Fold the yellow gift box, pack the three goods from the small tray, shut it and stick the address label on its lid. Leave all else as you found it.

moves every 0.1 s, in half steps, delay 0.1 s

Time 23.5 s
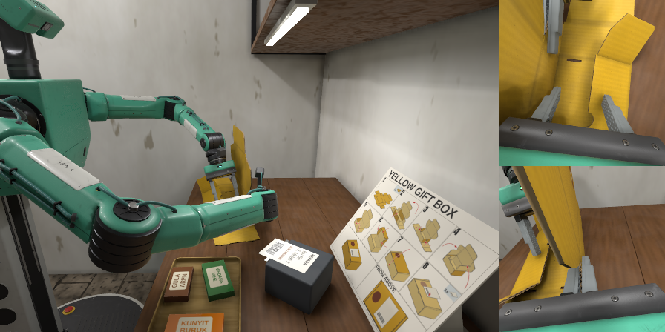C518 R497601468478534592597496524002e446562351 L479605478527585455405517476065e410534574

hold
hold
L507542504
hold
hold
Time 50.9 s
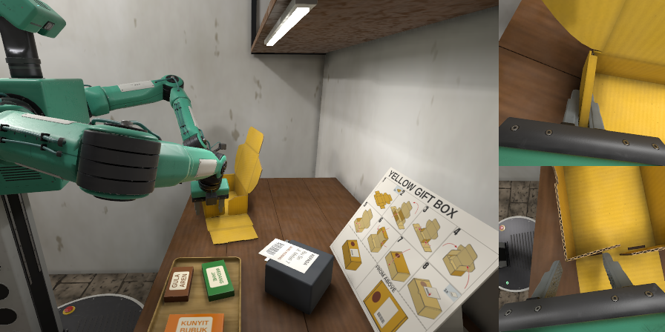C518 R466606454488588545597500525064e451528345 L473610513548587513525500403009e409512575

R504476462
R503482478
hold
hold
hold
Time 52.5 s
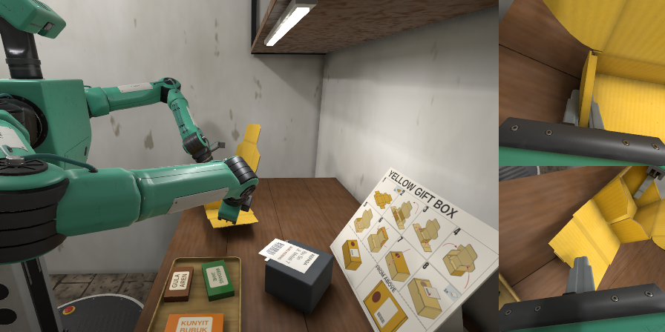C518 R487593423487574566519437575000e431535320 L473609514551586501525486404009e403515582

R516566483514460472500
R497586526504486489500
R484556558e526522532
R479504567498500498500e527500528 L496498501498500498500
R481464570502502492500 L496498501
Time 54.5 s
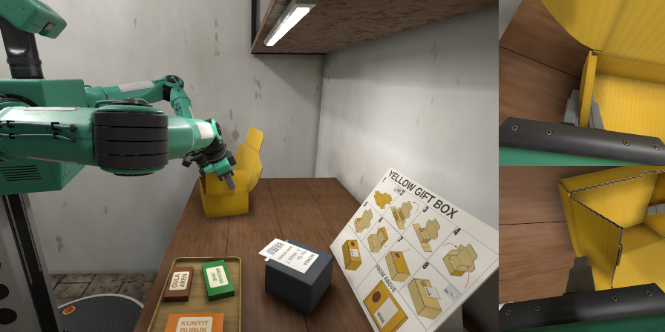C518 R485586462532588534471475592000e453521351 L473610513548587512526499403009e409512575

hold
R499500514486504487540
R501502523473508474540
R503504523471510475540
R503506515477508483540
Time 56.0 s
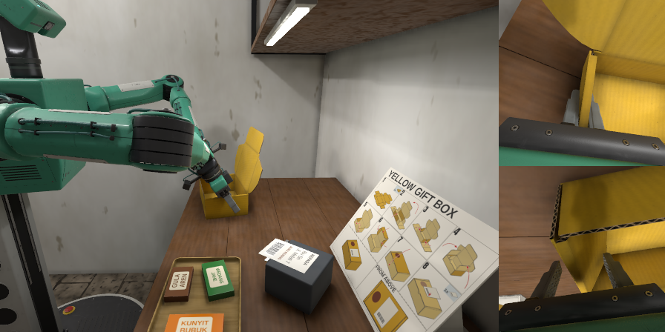C518 R486606463549586513475499597066e459527367 L473610513548587512525500403009e409511575

hold
hold
R498500500498500500460
R498498500500500500460
R498498500500500500460
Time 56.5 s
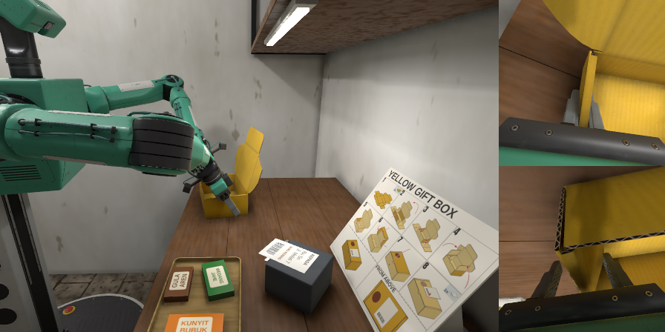C518 R486607463549586513475500597054e459528367 L473610513548587512525500403009e409511575

R501498496498500500464
hold
hold
R499500496
R499496496498500500500
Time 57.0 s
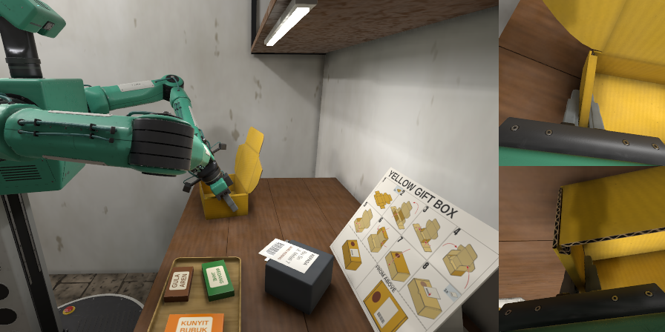C518 R486607463548587513475499597009e459527367 L473610513548587512525500403009e409512574

R499496496498500500497
hold
hold
R498510500
R500524500
R498534500
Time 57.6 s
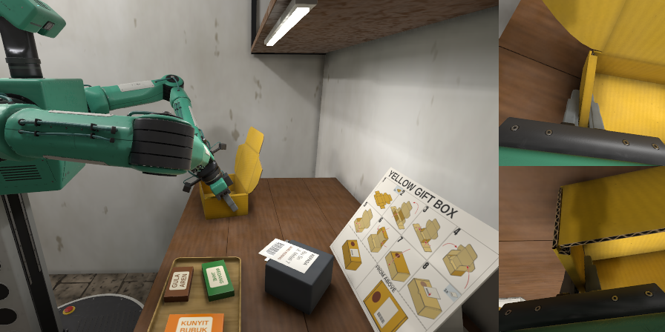C518 R486607463549586513475499597009e459528367 L473610513548587512525500403009e409512574

R498544498
R498548498
R498548498
R500540498498500502505
R498536498498500502500
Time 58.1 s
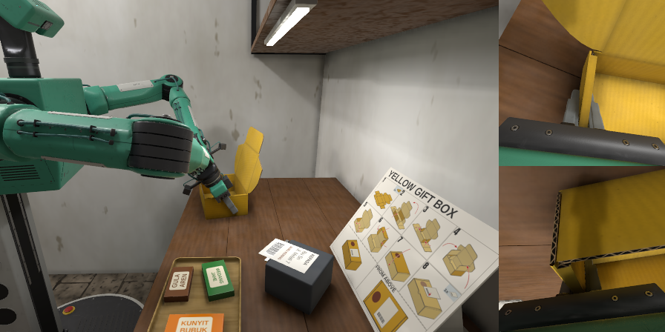C518 R486609463549586513475499597010e459529368 L472610513548587512526500403009e409512574

R500522498
R500506498
R500504498
hold
hold
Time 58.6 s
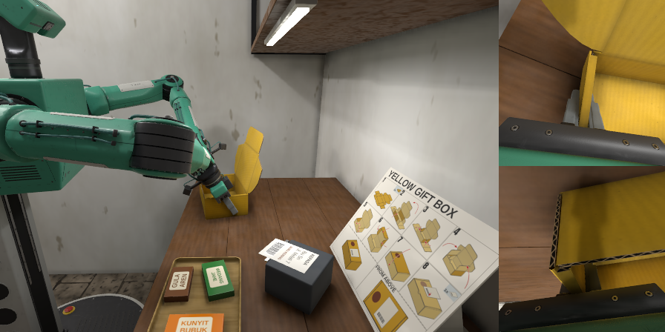C518 R486610463548587513475500597009e459529368 L473610513548587512525500403009e409512575

R498498500500500500500
hold
hold
hold
R498498500500500500540 L498498502500500498521
R498498500500500500540
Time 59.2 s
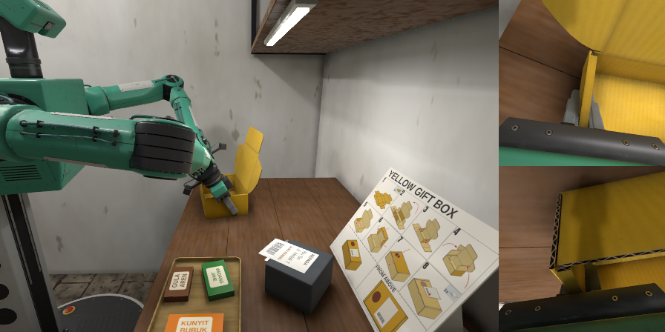C518 R486610463548587513475499597011e459529368 L473610513548587512525500403011e409511575

R498500500498500500540 L498500500
R498500500498500500525
hold
hold
R492486498500500498500 L494490499
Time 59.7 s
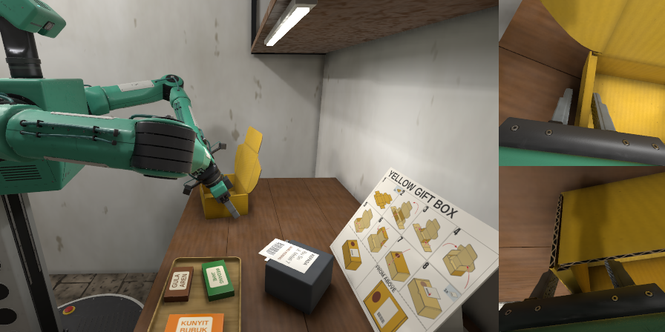C518 R486610463548587512475500597068e459529368 L473610513548587512525500403030e409511575

R475458493 L481468494
R460430487 L465440491
R452418486 L450416487e475446513
R473420484500500502500 L447408499500500502500e463436519
R528432473499504506500 L452420533497500512500
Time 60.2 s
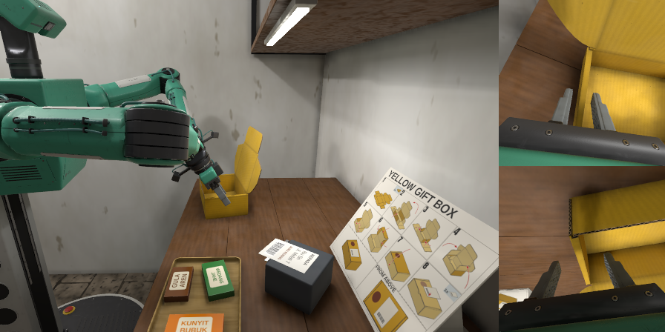C518 R478595460548587513475500597068e458523364 L464595511549587512525499403030e405504577

R558450451498508510500 L460436565495500522500
R534478409499508514500 L467450589495500525500
R500498375499508512500 L472460592494500527500e420486557
R483506361500508510500 L475468579495500523500e438492540
R478508362497508512500 L482476555497500516500e458496526
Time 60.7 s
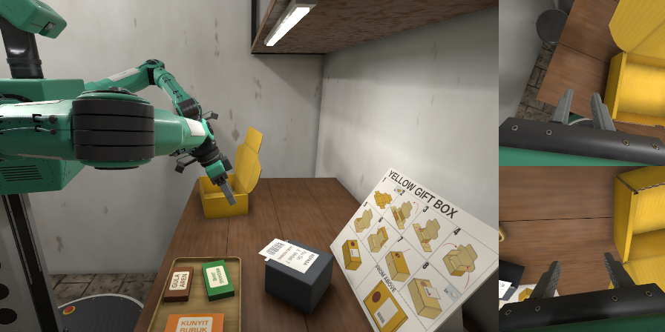C518 R485587437541591509482499598068e450517345 L455581531531595508525500403030e385494592

R480510363497508512500 L492490529498500508500
R482510365497508512500
R482510363497508512500
R480510365497508512500e403510418
R478510364497508512500e401514428
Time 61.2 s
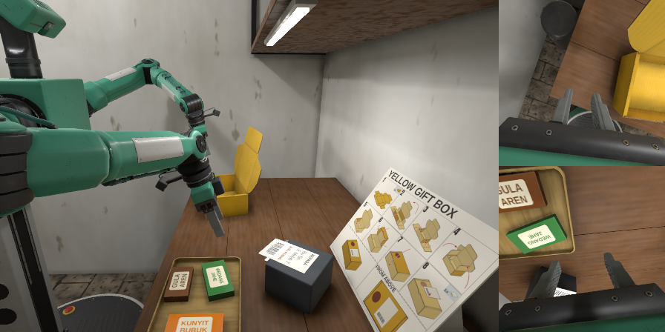C518 R480590400531595505489499599068e427521316 L454579536526596506525500403030e379494595

R479508367497508512500e401520438
R480508365497508512500e401518448
R482508365500508510500
R481514367498508510500
R483526388498506510500 L498498502
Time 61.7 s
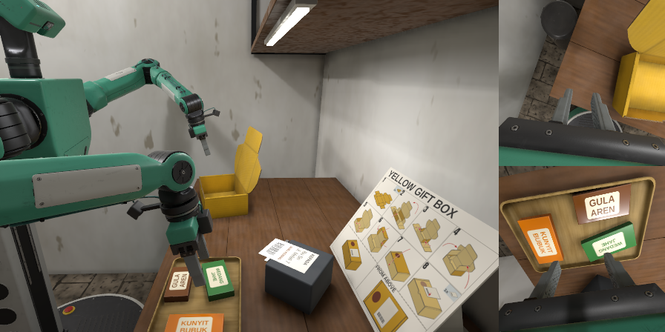C518 R475592362521598502496499600068e398525299 L454579536526596506525500403030e379493595

R490548434
R497554477498502502500
R498530498 L500500502
R498506502
R498496502500500500500
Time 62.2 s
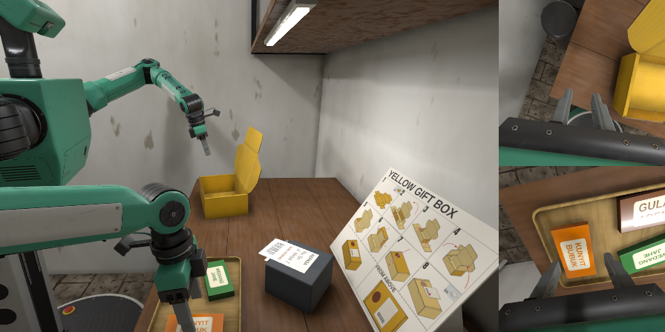C518 R474603349518598500498500600068e389527296 L454579536525596506525500403030e379493595

hold
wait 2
R498498502
R500498502 L497500503
hold
hold
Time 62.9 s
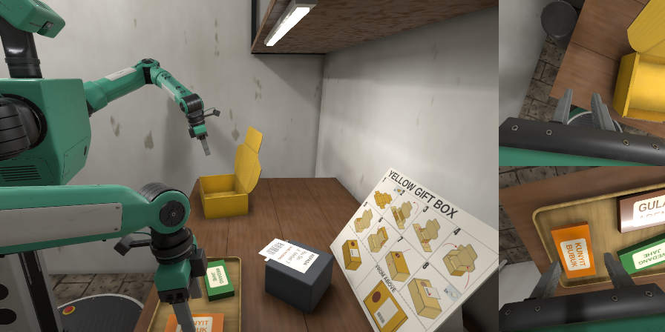C518 R474602349517598500498500600068e390527296 L454579536526596507525500403030e379493595

L498498502
hold
R498498502500500500460
R498498502500500500460
R498498502500500500460
R498496502500500500473
hold
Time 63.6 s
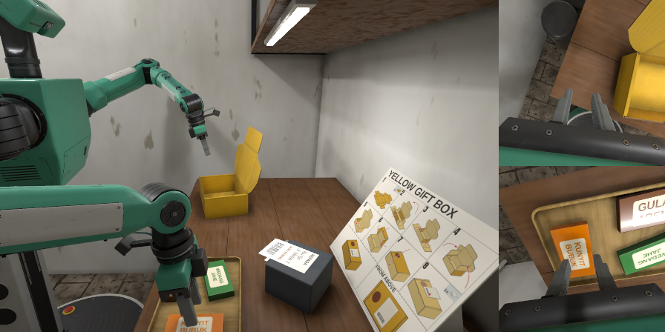C518 R474603349517598501498500600028e390527296 L454579536526596507525500403030e379494595

hold
R498498500
R501506494
R505514485
R505518487
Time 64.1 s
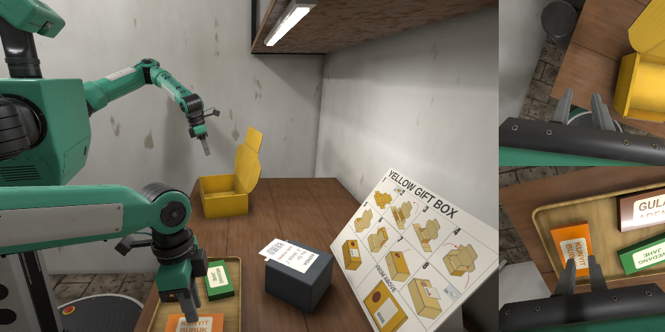C518 R474603349517599501498500600020e390527296 L454579536526596507525500403030e379494595

R499520496
R498518502
R498512502
R498508510
R498508518
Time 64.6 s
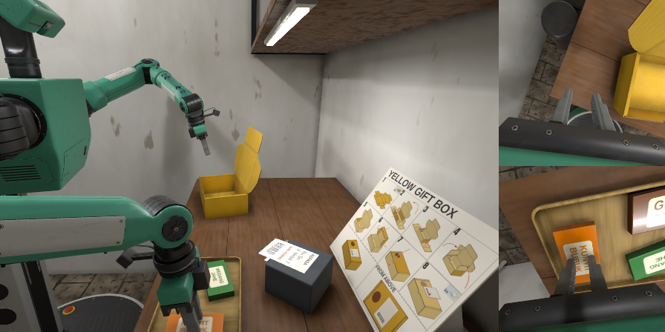C518 R475607347517598501498500600020e391527296 L454579536526596506525500403030e379493595

R497508516
R496508507500498500500
hold
hold
R497496503500500500540
